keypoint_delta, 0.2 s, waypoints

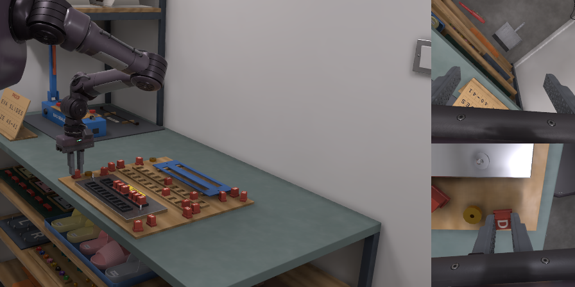R -416 648 1657, 1 100 0, -71 0 -71, 19. L -896 319 1827, 0 100 0, -99 0 13, 110. Base. Camera 683, 2 31 95, 100 -5 0

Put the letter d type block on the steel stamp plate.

R501487501486499485512499512 L499500500501501501501501501 B500500500
